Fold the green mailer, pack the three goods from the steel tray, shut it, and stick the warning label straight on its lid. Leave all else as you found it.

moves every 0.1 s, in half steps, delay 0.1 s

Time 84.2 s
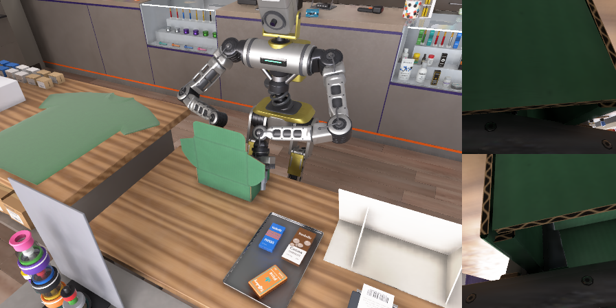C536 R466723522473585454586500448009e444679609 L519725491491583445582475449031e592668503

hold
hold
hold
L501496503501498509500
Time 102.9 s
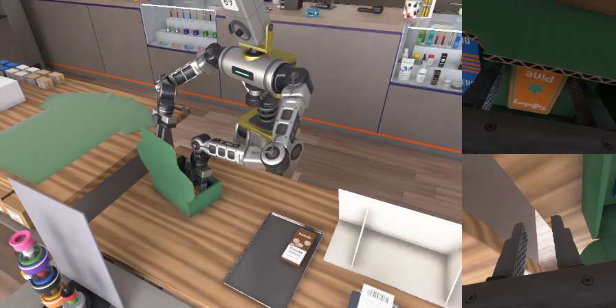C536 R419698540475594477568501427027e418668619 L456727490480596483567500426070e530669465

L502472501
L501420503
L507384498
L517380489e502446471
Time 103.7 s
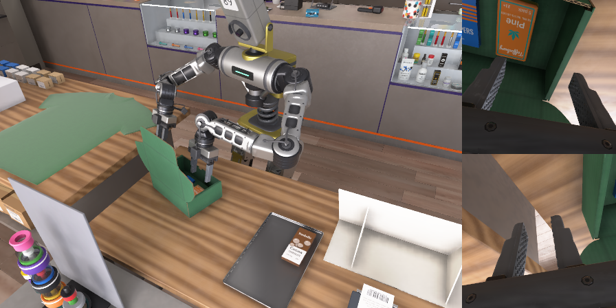C536 R419698540475594477568501427027e418668619 L470699478484598486571501429070e542657455

L588500408510490491500
L588500408509490493500
L590502409509488493500
L594506415507488492500e592468503
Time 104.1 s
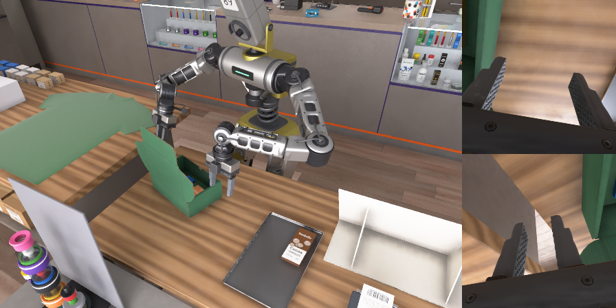C536 R419698540475594477568501427027e418668619 L489700458491599492576502435070e565652453

L600510423507490492500e592464510
L605514432505492493500
L611518440504494495504
L614520448503496497500
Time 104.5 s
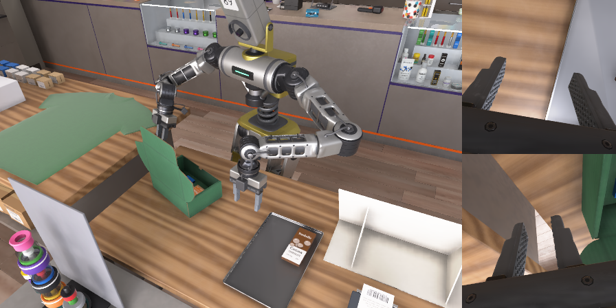C536 R419698540475594477568501427027e418667619 L512703443496600496580501440074e585644456

L615522452503496497500
L615522452504496495500
L615522452504494495500
L615522452503494497500
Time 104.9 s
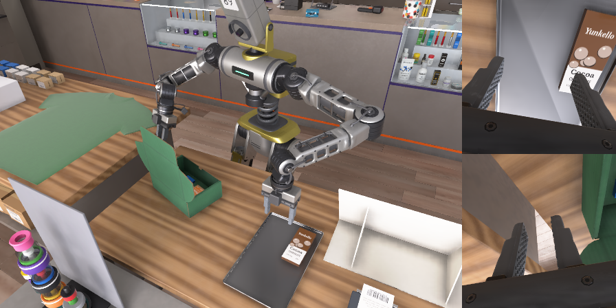C536 R419698540475594477568501427027e418668619 L537707432498600499582501443074e601635464

L589518464503496497500
L544508484
hold
hold
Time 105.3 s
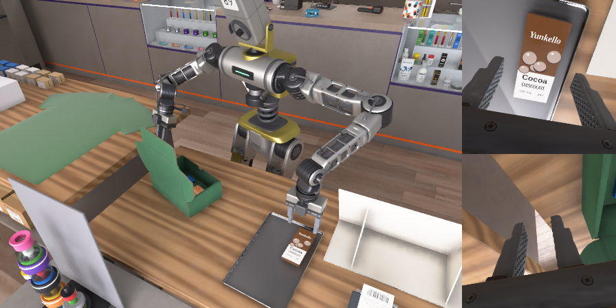C536 R419698540475594477568501427027e418668619 L549709428499600500583501444074e605631467

hold
hold
L490534486
L483566475
L485572478
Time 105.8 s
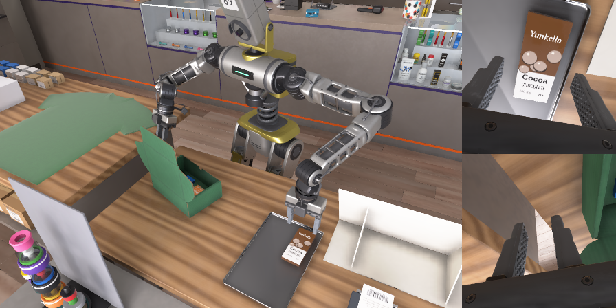C536 R419698540475594477568501427027e418668619 L548714426500600500583500444074e601635465

L489556483
L494546492
L499538497
L500522500
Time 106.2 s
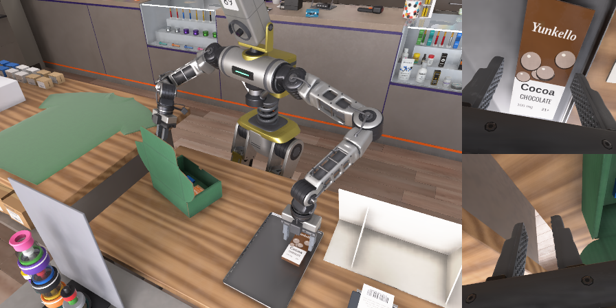C536 R419698540475594477568501427027e418668619 L546727423500600500583500444074e597641462

hold
hold
L500500500500498500495
hold
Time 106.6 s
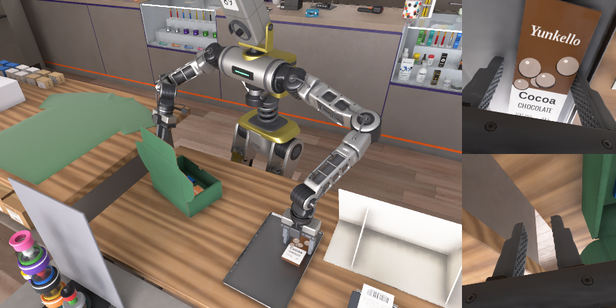C536 R419698540475594477568501427027e418668619 L546728423500600500583500444073e597641462

L500500500500500500495
hold
L500500500500500500495
hold
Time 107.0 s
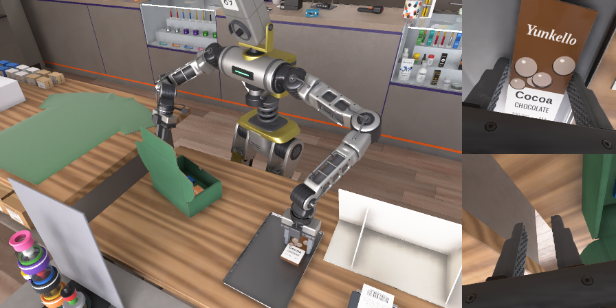C536 R419698540475594477568501427027e418668619 L546728423500600500583500445060e597641462

L500500500500500500495
hold
L500500500500500500495
L500500500500500500504
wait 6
L497446503
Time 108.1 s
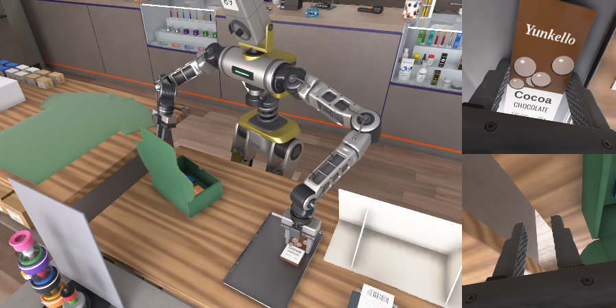C536 R419698540475594477568501427027e418668619 L546728423500600500583500445059e597641462

L488398509500504500500
L471408517500524500500
L453450525500544500500
L440474530500552500500
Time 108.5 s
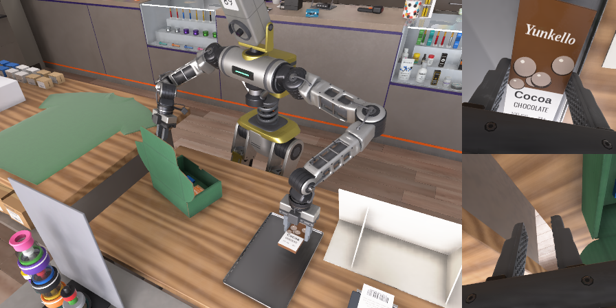C536 R419698540475594477568501427027e418668619 L541712426500600500576500435059e599637463

L437480535500552500500
L434482536500552500500
L434482536500552500500e464514481
L435482534500554500500
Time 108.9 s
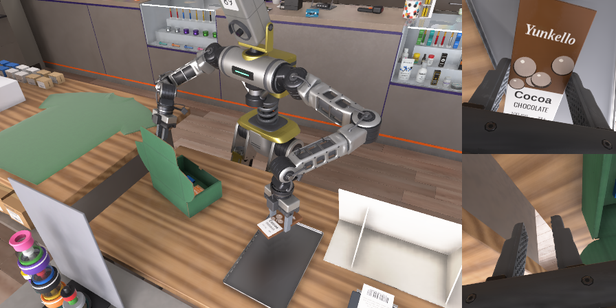C536 R419698540475594478568501427027e418667619 L527708433500600500545500411059e592641459

L435480534500554500500
L436482536500552500500
L436482536500552500500
L436484536500552500500
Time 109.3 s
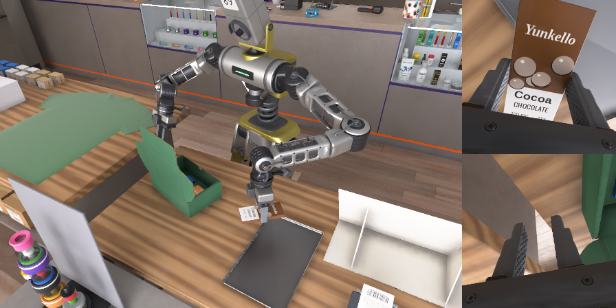C536 R419698540475594478568501427027e418667619 L513704441500600500506500400059e582645455

L435484538500552500500
L435486545500550500500
L430488552500546500500
L419492566500538500500
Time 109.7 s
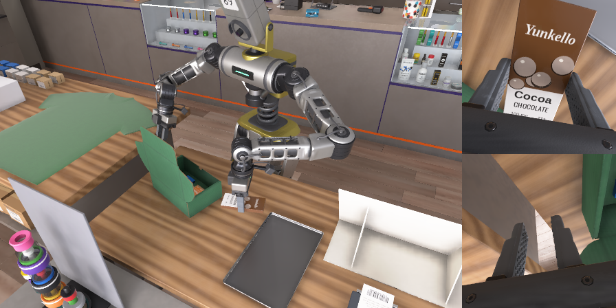C536 R419698540475594478568501427027e418667619 L499701450500600500468500405059e569649452

L408494579500530500500e402516495
L404496589500524500500e393514502
L404498591499524502500e390514511
L405500593499524502500
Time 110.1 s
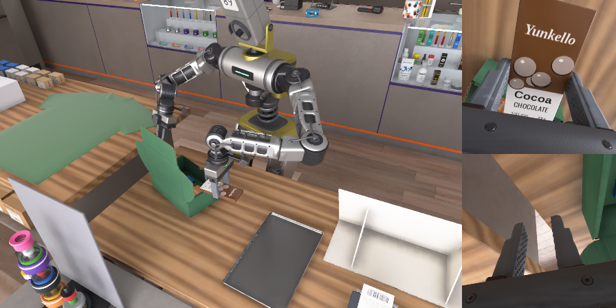C536 R419698540475594478568501427027e418668619 L479700467500600500447500415059e546652453

L407500594502524501500
L407500594502526501500
L411506589499526502500
L424536575499520502500
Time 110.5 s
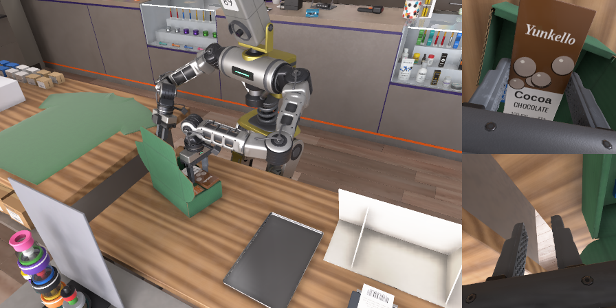C536 R419698540475594478568501427027e418668619 L458700488500600500432500427059e522654462

L444568554499514502500
L471588528
L491590507
L500574500502500501500
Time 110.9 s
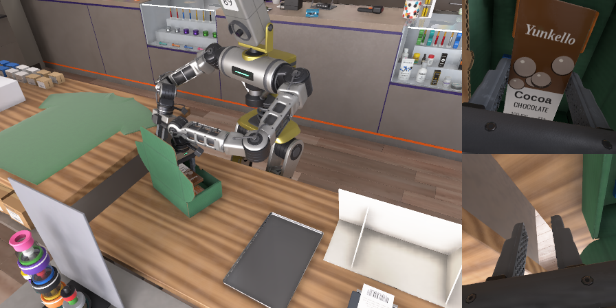C536 R419698540475594477568501427027e418668619 L448715498500600499426499433059e515662470

L501550498
L501524498
hold
hold
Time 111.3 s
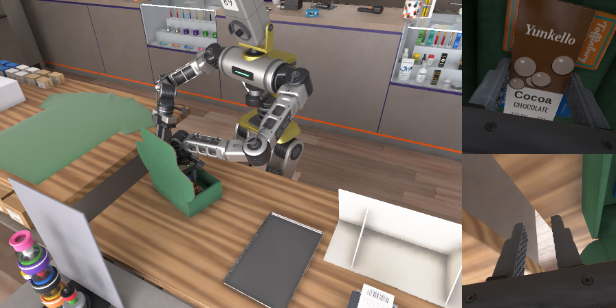C536 R419698540475594477568501427027e418668619 L448724497499600500426500433059e516665471

L500500500
L500500500500500500513
hold
hold
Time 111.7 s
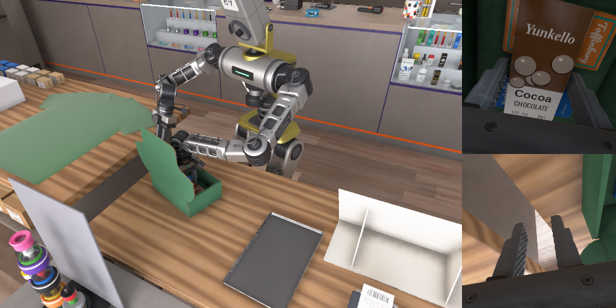C536 R419698540475594477568501427027e418668619 L448724497499600500426500433072e516665471

hold
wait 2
R493486495496480499500 L502454501e496474488
R484474490494458500500 L504406501
R481468489491448501500 L510388497
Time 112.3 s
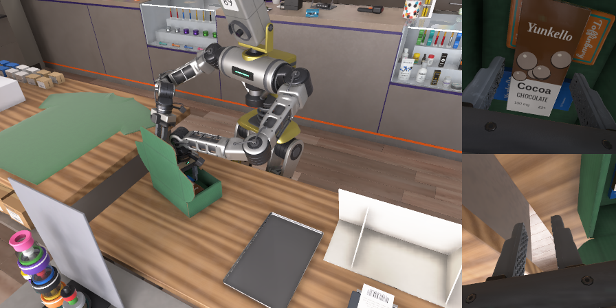C536 R417695539479594472578499438027e417665622 L449714498499600500426499433072e515660468

R483468488492448499500 L519396488
R485466488492448499500 L537412467502500501500
R483466488489448500500 L558432446505500504500
R483468488491448501500 L570446434507500505500
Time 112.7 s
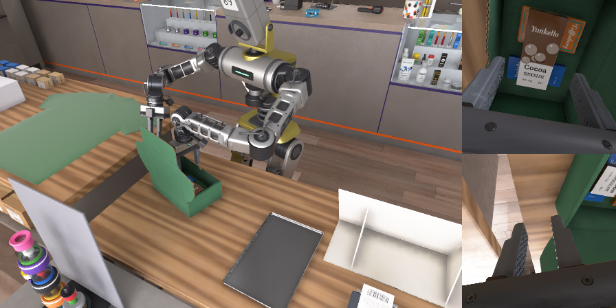C536 R414688536493591460596496473027e416660627 L457695491497600502426499433072e523652461

R485468488492450499500 L572450430507500505500
R483468489492450499500 L571452428505500504500
R483468489491448501500 L565450426505500504495
R485470488491448501500 L545446421505500504500
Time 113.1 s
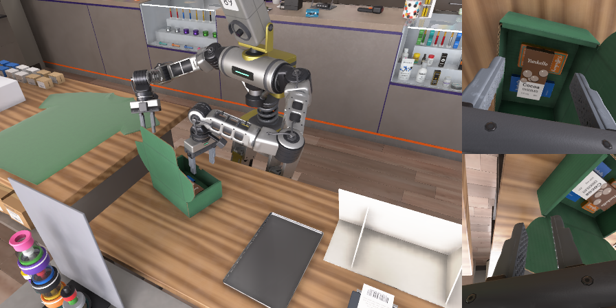C536 R410681534510588454599495511027e414657626 L472684475493600506426499433067e542648452

R483470488491448501513 L522440416505500504495
R483472488491448501500 L497440414506500502500
R484474486491448501500 L473448416506500502495e482466498
R485478484493450502500 L441476434e445470506
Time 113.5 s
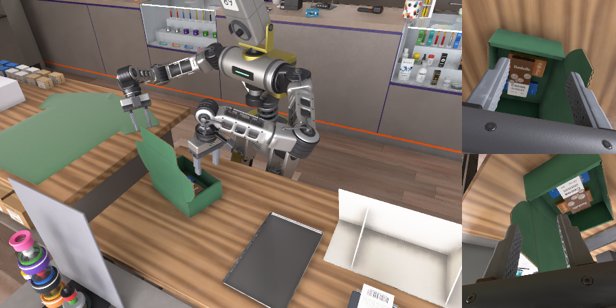C536 R407674531527585456587497549040e412656618 L472671457491599510426500433057e545641451

R483484477494454500500 L420504456499500502495
R473498446496472501500 L442512479
R468510423497490501500 L477506494498500499495
R480508444
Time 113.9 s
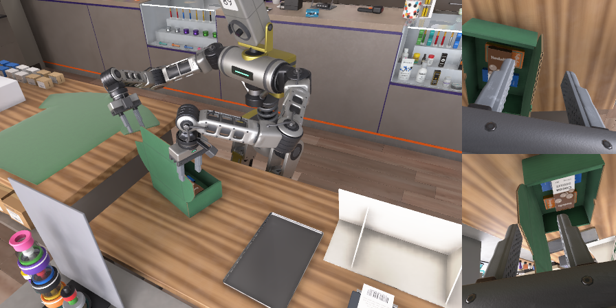C536 R401673520537584460574499567040e410654602 L461672451491599511425500433047e535639453

R492504480 L499502502499500502495
hold
R500500500 L500500500
hold
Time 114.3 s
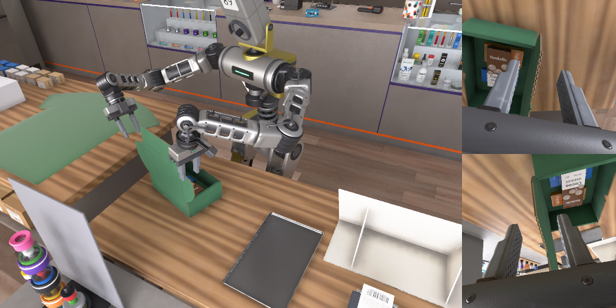C536 R400674518537584460574500567040e411654600 L461672451490599510425499433042e535639453

Re495486509
Re490472516
Re489466517 L500500500498500499497
Re491468514
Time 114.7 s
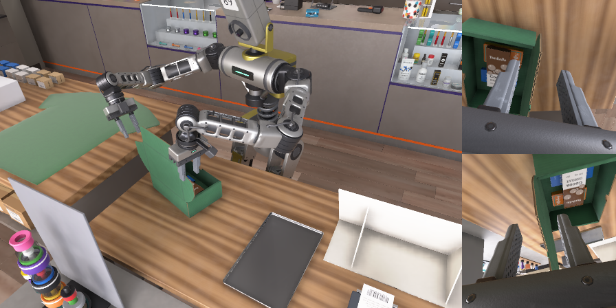C536 R400674518536584460574500567040e409649602 L461672451490599510426499433041e535639453

Re492466512
hold
Re497488503
hold
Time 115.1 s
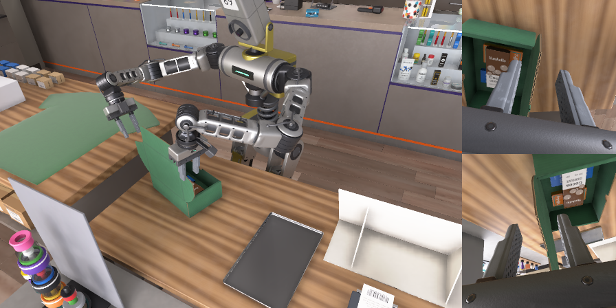C536 R400674518536584460574500567040e408645604 L461672451490599510425499433039e535639453

hold
hold
hold
R508518490501500498500 L497522501503500499500
R514538479 L496542505
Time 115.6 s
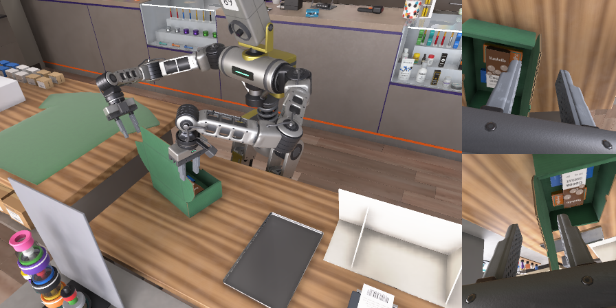C536 R401674517536584460574500567040e408645604 L461672451490599510425499433039e535640453

R517546476503500499500 L494552504
R516540478503500499500 L497548503501498498500
R511524487 L499530502
R504508495
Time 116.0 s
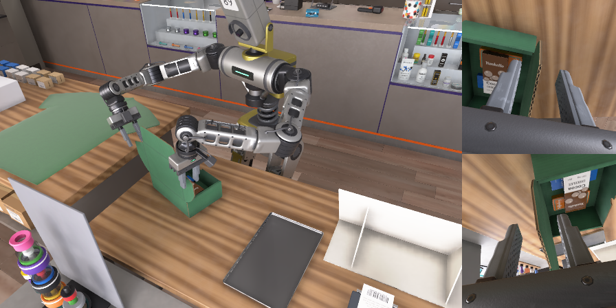C536 R404683513538584461574498567040e409649600 L460683452491599511426501433039e535644454

L500500500
R500500500500500500460 L500500500500500500461
hold
hold
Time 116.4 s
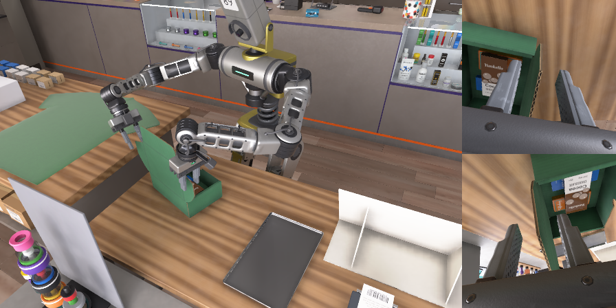C536 R404683512538584461574498567040e409649600 L460683452491599511426501433013e535644454

hold
hold
hold
hold
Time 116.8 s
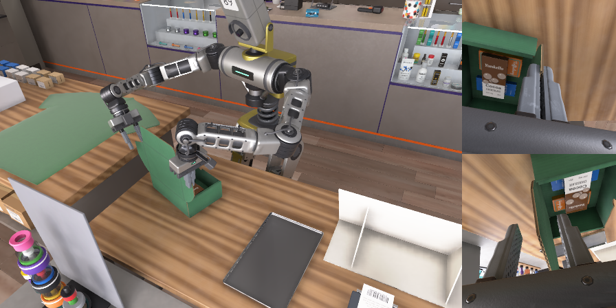C536 R404683512538584461574498567017e409649600 L460683452492599511426501433002e535644454

hold
hold
hold
R508500507500522500500 L506500508499478502500
R516500514499546502500 L513500517499454502500
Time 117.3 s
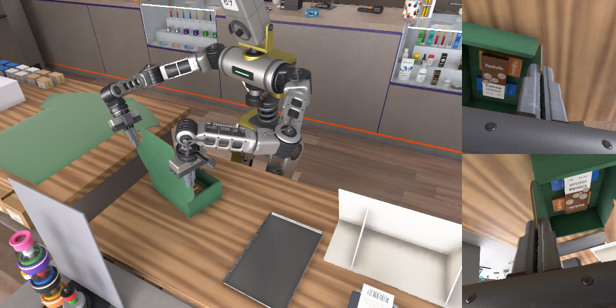C536 R404683512537584460575498566002e409649603 L460683452492599511427502431002e535645453

R524500515499554502500 L515500522499446502500
R526500511500554500500 L513500522499444502500
R525500507500554500500e502490541 L511500523499444502500
R525500507500554500500 L510500525499444502500
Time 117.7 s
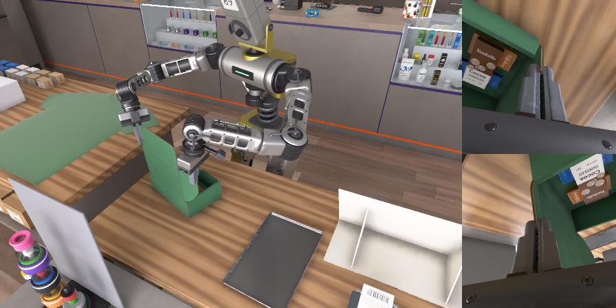C536 R409683515516584448595500530002e409649616 L463683456487599505460500408002e541647453

R526500505500554500500 L506500525499446502500
R527502501500556500500 L504500525500446500500e504502499
R526504499501554498500 L502500524502444501500
R527502497501554498500 L499500525501444503500
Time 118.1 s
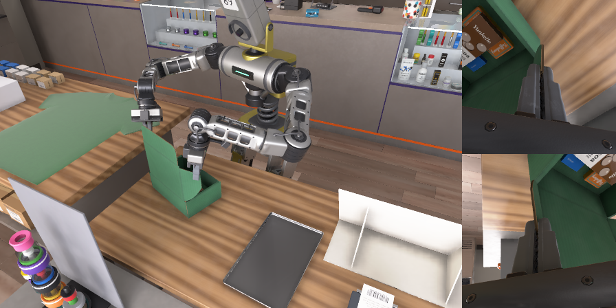C536 R415683516493583445599501489002e410649616 L465683462485599499500499400002e542648453

R525502494500554500500 L495500526499444502500
R524502492500554500500 L493500525499446502500
R523502489498554499500 L492500523501446503500
R522502487498554499500 L490500522501446504500
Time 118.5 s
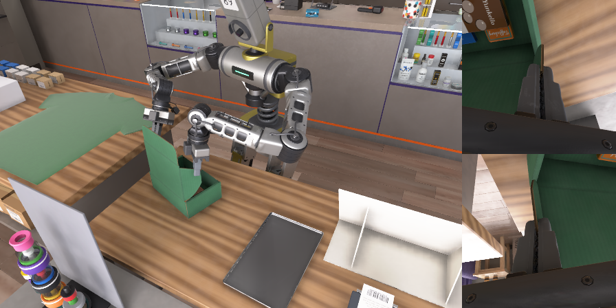C536 R420683515471583452587501450002e410652605 L464683467486599492541499409002e538650454

R520502486498554499500 L488500521501444503500e476498506
R517504487497552501500 L488502521498448506500e480484501
R519512500488532510500 L501510520490468516500e508496496
R522520516479510522500e506520506 L518518521480488525500e537512492
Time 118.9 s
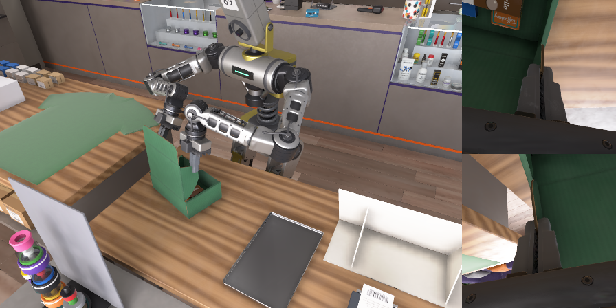C536 R424684512453580463562500421002e413657592 L461684472486598486572500431002e535649455

R525526524475502527500e505524521 L526524522475498529500
R522528523475502529500 L525526520473500528500
R520532520475500527500 L521528518475498529500
R519530519478500526500 L520528516477498528522
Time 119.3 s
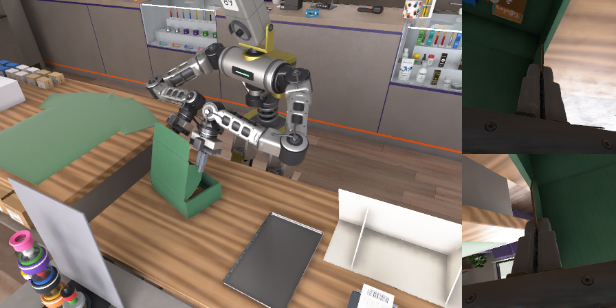C536 R430689516438560450561497421002e414663596 L466689477465588467573503431002e544654454

R512520513486502516500 L511516510486500516500
hold
L500502500500500500500
L504496501
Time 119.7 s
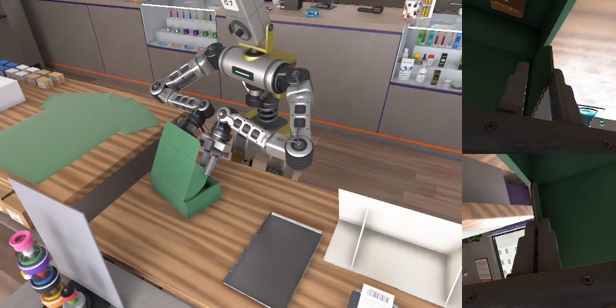C536 R432692519432548445561496421002e416666597 L468692478457581459572504431024e547657454

L518464509499508497500
L530434511496518492500
R500502500 L530436494495532485500
L520450473492542480500
